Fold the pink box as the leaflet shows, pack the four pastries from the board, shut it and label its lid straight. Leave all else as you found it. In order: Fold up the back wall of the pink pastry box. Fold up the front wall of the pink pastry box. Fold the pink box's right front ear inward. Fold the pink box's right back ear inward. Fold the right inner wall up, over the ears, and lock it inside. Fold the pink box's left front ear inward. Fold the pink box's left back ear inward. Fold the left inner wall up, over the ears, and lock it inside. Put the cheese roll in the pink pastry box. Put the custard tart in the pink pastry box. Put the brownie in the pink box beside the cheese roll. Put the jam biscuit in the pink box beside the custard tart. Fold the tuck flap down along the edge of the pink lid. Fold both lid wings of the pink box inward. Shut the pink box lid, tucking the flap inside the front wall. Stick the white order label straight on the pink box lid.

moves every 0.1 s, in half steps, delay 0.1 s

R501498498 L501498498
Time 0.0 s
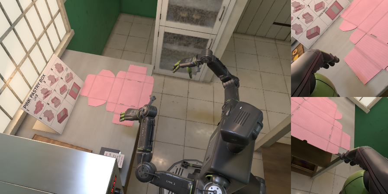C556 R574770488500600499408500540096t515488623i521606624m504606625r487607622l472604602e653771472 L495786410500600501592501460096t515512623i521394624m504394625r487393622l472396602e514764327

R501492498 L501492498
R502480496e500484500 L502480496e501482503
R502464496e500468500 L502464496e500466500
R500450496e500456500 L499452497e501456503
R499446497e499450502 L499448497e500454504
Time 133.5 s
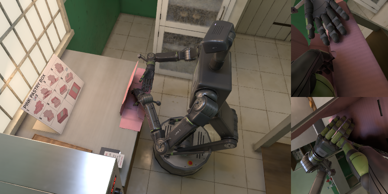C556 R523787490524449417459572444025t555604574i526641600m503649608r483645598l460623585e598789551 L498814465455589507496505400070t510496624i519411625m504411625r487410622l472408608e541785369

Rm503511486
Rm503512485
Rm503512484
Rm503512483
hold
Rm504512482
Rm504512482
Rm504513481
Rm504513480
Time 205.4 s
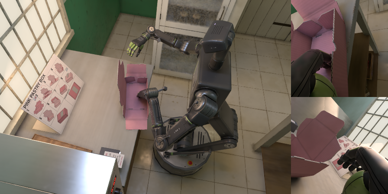C556 R494784541458576450454435439070t515504624i521590626m504589625r488590621l473591609e591780560 L517812460505599489545488411096t515512623i521396625m504394625r487393622l472396603e541788375

hold
R498500499500500500500
hold
R501500498503498504500
R508506502512494517500
R513512505518490527500
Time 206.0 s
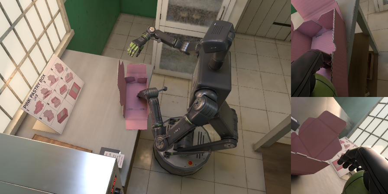C556 R494784541456576452457435437070t515504624i521590626m504589625r488590621l473591609e592781559 L517812460505599489545488411096t515512623i521396625m504394625r487393622l472396603e541788375

R515514505519488530500
R516518504519488530500
R518530496516488531500
R521542481505488525500
R524558458487488512500
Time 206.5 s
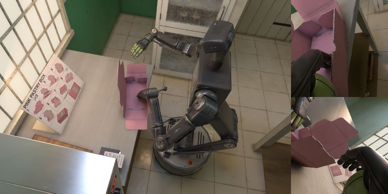C556 R499791542440568457483438424070t515504624i521590626m504589625r488590621l473591609e596786555 L517812460505599489545488411096t515512623i521396625m504393625r487393622l472396603e541788375

R521556450479490501500
R512532468487494498500
R503508490496498500500
hold
hold
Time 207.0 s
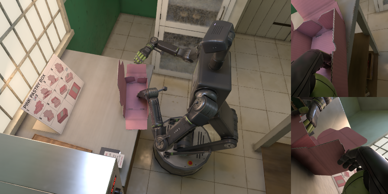C556 R502800534441561447489429430070t515504624i521590626m504589625r488590621l473591609e598791550 L517812460505599489545488411096t515512623i521396625m504393625r487393622l472396603e541788375

hold
hold
hold
hold
Lm498500500
hold
hold
Lm498500501
hold
Lm498500502
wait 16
R496494473501498503500r500499500l499500500
R491488446502498505500t500501500l500499500
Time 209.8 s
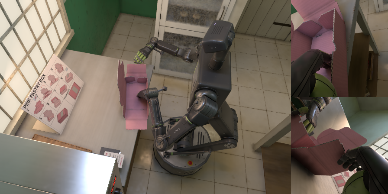C556 R502799532441561447490429430070t515504624i521590626m504589625r488590621l473590609e597791549 L517812460505599489545488411096t515512623i521396625m504394625r487393622l472396603e541788375

R490488436501498507500t500506500i500497500m500498500e503512481
R491488439500498509500t500513500i499494500m500496500r500498500l499500500
R491492439500498509500t501522498i499489500m500493500l499502499 Lm498500500
R491496437501498507500t501521497i500488499m500492499r500496500l499500499
R494498436501498507500t500492500i501502500m500500501
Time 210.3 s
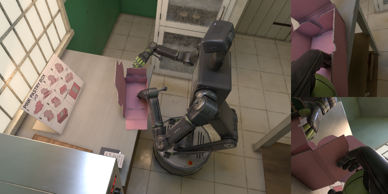C556 R499797515438557446497429429040t516525623i520578625m504582625r488587621l473585610e598795543 L517812460505599489545488411096t515512623i521396625m504393625r487393622l472396603e541788375

R494502436503498508500t499485501i501506500m500501501r500497500
R491506442507502508500i500508500
R487512446513502509500i500507500
R481518454522504509500i501506500
R477518461525506508500
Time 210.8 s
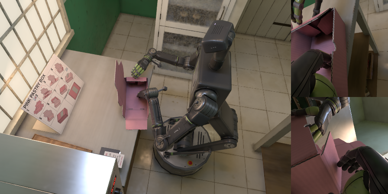C556 R496799501432557453501437422059t515510624i520586625m504583625r488584621l473583611e597798536 L517812460505599489545488411096t515512623i521396625m504393625r487393622l472396603e541788375

R484512478517504506500 Lm498500502
hold
R498502499i501498501 Lm498501502
Ri501497501 Lt500500499
Ri501496501
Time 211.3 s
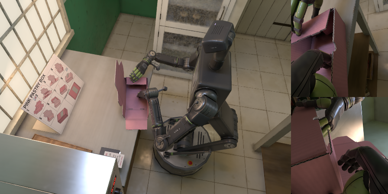C556 R494800498430558458502443418060t515510624i521587626m504583625r488584621l473583611e597798536 L517812460505599489545488411096t515512623i521396625m504393626r487393622l472396603e541788375

Ri501496500 Lt501498500
Ri500496500 Lt500499501
Ri500495500 Lt500501501
hold
hold
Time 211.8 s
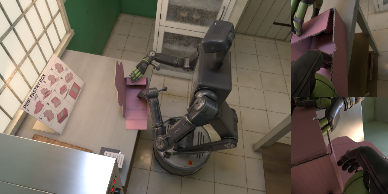C556 R494800498430558458502443418059t515510624i521585626m504583625r488584621l473583611e597798535 L517812460505599489545488411096t516513623i521396625m504393626r487393622l472396603e541788375

Ri500495500 Lm498501500
hold
R497502505505500498500i500495499 Lt499499500
R497504514516500499500
R497506519524500501500 Lt499499500
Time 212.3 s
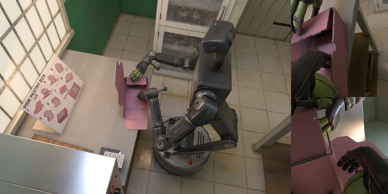C556 R494801499430560461502447415058t515510624i521584625m504583625r488584621l473583611e596798537 L517812460505599489545488411096t515512623i521396625m504393625r487393622l472396603e541788375

R499506515527500500500 Lm499502501
R498508508527500500500
R500508504527502500500i501494500 Lm499502502
R499506502522502500500i501493500
R499504502512500499500
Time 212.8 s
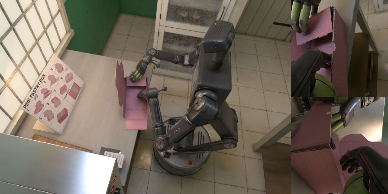C556 R494802502429567476501468405059t515510624i521585625m504583625r488584621l473583611e596795542 L517812460505599489545488411096t515512623i521396625m504393625r487393622l472396603e541788375

Ri500492501
Lt500499500
hold
Ri501492500 Lm498503502
R498504504 Lm498503501
Lt500501500
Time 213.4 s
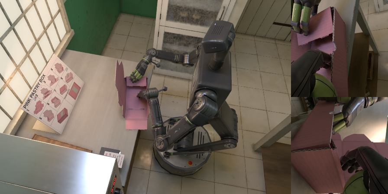C556 R494802502430567477502469405059t515510624i521584626m504583625r488584621l473583611e595795543 L517812460505599489545488411096t515511623i521396625m504393625r487393622l472396603e541788375

Lm498503501
Ri500492499 Lt500501500
Ri500491499 Lt500501500
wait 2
R500504509
R499506515 Lt499499500
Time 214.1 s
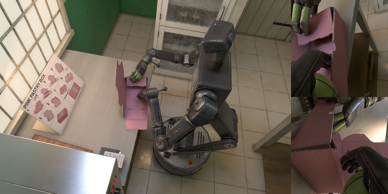C556 R494802502430567476502469405058t515510624i521584625m504583625r488584621l473583611e595795543 L517812460505599489545488411096t515513623i521396625m504393625r487393622l472396603e541788375

R497508519
R497508519 Lt499499500m498504501
R499506515i500487500
hold
Ri500485500 Lt501500500m499507502
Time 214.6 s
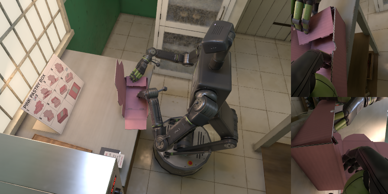C556 R494803504430567476502468405061t515510624i521588625m504583625r488584621l473583611e596794543 L517812460505599489545488411096t515512623i521396625m503391625r487393622l472396603e541788375

Ri501484499
Ri501483499
Ri501482499 Lm499508502
Ri500482499
Ri500481499 Lm499509502
Lm499509503
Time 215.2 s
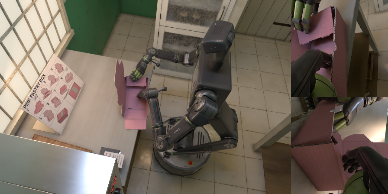C556 R494803504430567476502468405059t515510624i521586625m504583625r488584621l473584611e596794543 L517812460505599489545488411096t516512623i521396625m504392625r487393622l472396603e541788375

Ri500481499 Lm499510503
Ri501480498l499503499
Rt500501501i501488500r500498500l499504499
R498504504494502499500i500489500r500499500l499503499 Lm500510502
R499502497483502498500t500501500i500494500r500499500l499503499 Lm500511502
R499498493477502497500t501505500i500496500m500498500r500496500l500496499
R499496488474502498500t501508499
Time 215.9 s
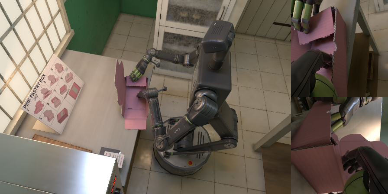C556 R494803503430565470501458409056t515512625i521584626m504583626r488582621l473583611e596796541 L516812460505599489545488411096t516512623i521396625m504393625r487393622l472396603e541788375

R499494484474500498500t500499500m500499500r500501500l500501498 Lt499500500m500510502
R499492484474500498500t500495500i500501500m500502500r500505500l499506499
R500492491471500499500
R500492500470502501500t500496500i500503500m500503500r500503500l500503500
R500492504470502501500t500497500i500503500r500502500l500502500
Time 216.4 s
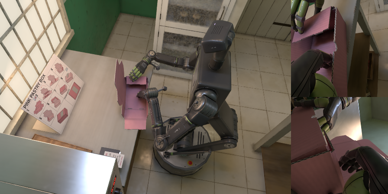C556 R493801500430555454499435424059t515510624i521584626m504584626r488585621l472587609e597799535 L516812460505599489545488411096t515513623i521396625m504393625r487393622l472396603e541788375

R501492507470500501500m500502500
R500494509473500500500
R500496513475500501500i500501500 Lt500499500
R501498516475500501500
R500500513478500500500t500502500i500498500m500499500r500499500l500498500 Lt500499500
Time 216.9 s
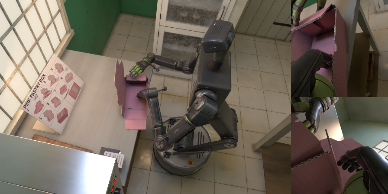C556 R493799504430541441500418443063t515508624i521587626m504585625r488586621l472588609e596801530 L516812460505599489545488411096t515512623i521396625m504393625r487393622l472396603e541788375

R499500506494500499500t500507500i500497500m500498500r500495500l500494500 Lt500499500m500510502
R499502497516500499500t500508500i500496500l500495500 Lt500498500
R502504492527500500500t500507500i500496500m500498500r500496500l500497500 Lt500497500
R503504490527500500500t500505500i500495500m500497500r500497500l500498500
R502506492530500499500t501505500i500494500m500496500r500496500l500497500 Lt500498501
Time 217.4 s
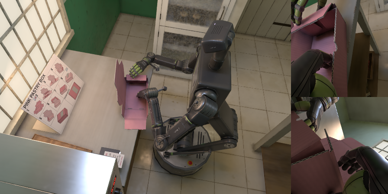C556 R493801504430547446499424435054t514514625i521583626m504583626r488580621l472582609e596800532 L516812460505599489545488411096t516508623i521396625m504394625r487393622l472396603e541788375

R501506494531500500500l500496500
R501506494530500499500t501504499i500494499m500496499r500496500l500496500
R501506494529500501500t501504499i500494499m500496499r500496500l500496500e503490526
R500506496520500501500i500493500 Lt499500500
R501506498t500504500i501493500
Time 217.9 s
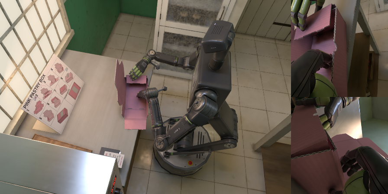C556 R493802503430559459500443418045t515520624i520583625m504577625r488574622l472576609e597798538 L516812460505599489545488412096t516507624i521396625m504393625r487393622l472396603e541788375

hold
Rt500502500 Lt500502499
Lt500503499
hold
Lt500503500
Rt500500499i501493500
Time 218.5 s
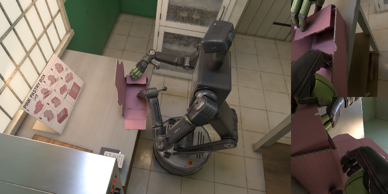C556 R493802503430559460500443418044t515521624i520584625m504576625r488574622l472576609e597798538 L516812460505599489545488411096t515511623i521396625m504394625r487393622l472396603e540788375

Rt500498500m500501500
Ri501494500
Rt500500501i501493500
Rt500496501m500501501r500504500l500504500 L500510491494504495500
Ri501492500 L498510490494508495500
R501506503i501490500 L498510490493510496500
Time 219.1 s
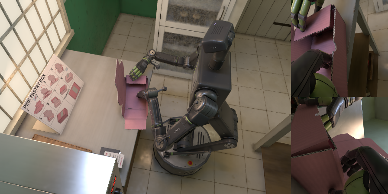C556 R493802503430559459500443418049t515517625i520584625m504578625r488577622l472579609e597798538 L516812460505599489542488410096t515512623i521396625m504394625r487393622l472396603e540787375

R501508507i501489500 L499512488495512497500
R499510511i501488500 L499512488
R499512511i502486499 L500510491494504495500t499500500
R500512509i502484499
R499512506504500497500i502482498
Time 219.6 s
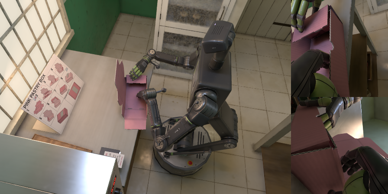C556 R493802505430558459500442418051t515516625i520586626m504578626r488578621l472580609e597797538 L515812459504599489537488408096t515512623i521396625m504395625r487393622l472396603e539787374

Ri501480498 Lm500508501
Ri501479497
Ri501478497
R501512503501500498500t500498500i501479497m500502500r500503500l500503500
R503508499492500498500i501479497 Lm500508502
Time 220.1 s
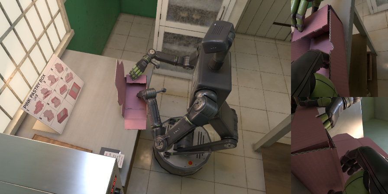C556 R493802504430558458500442419050t515516625i520584625m504578626r488578621l472580609e597797538 L515812459504599489537488408096t515512623i521396625m504394625r487393622l472396603e539787374

R503502495484500496500t500496500i502481497m500504500r500504500l500504500 L503510495495498497500m500507502
R504498493481500497500 L505510498495488497500
R504498493483500498500 L507508504495478497500
R502500496491500500500i500492499 L508508506495476497500
Ri500496500 L510508507496474496500m499504501
